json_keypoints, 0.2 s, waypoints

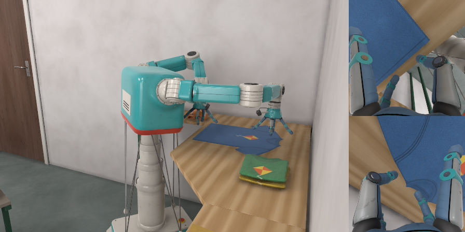R 536 -347 87, 0 -1 -100, 73 68 -1, 49, tips 0 -31 123, 90 0 114, 0 31 123, -92 0 112. L 278 -62 89, 0 -1 -100, -73 -68 0, 50, tips 0 31 123, 93 0 111, 0 -32 123, -96 0 108. Base. Camera -419 -1432 564, 35 89 -28, 93 -37 0
{"right": {"points": [536.7, -345.6, 206.9, 510.7, -370.4, 87.2, 561.6, -323.4, 86.5], "thumb": [0.0, -31.4, 123.1], "index": [90.1, 0.0, 113.7], "middle": [0.0, 31.3, 123.3], "ring": [-92.0, 0.0, 112.2]}, "left": {"points": [277.6, -61.5, 209.0, 252.3, -86.1, 89.2, 303.1, -38.4, 88.9], "thumb": [0.0, 31.5, 123.4], "index": [93.2, 0.0, 111.2], "middle": [0.0, -31.6, 123.4], "ring": [-96.4, 0.0, 108.2]}, "base": [0.0, 0.0, 0.000]}

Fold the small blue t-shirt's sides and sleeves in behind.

{"right": {"points": [537.1, -345.5, 192.4, 510.8, -370.5, 72.8, 562.1, -323.1, 72.0], "thumb": [0.0, -31.2, 123.1], "index": [93.8, 0.0, 110.4], "middle": [0.0, 31.6, 123.4], "ring": [-96.0, 0.0, 108.2]}, "left": {"points": [277.4, -61.3, 194.6, 252.0, -85.9, 74.8, 302.9, -38.0, 74.5], "thumb": [0.0, 31.2, 123.3], "index": [96.8, 0.0, 107.7], "middle": [0.0, -31.3, 123.5], "ring": [-96.8, 0.0, 108.8]}, "base": [0.1, 0.0, 0.000]}
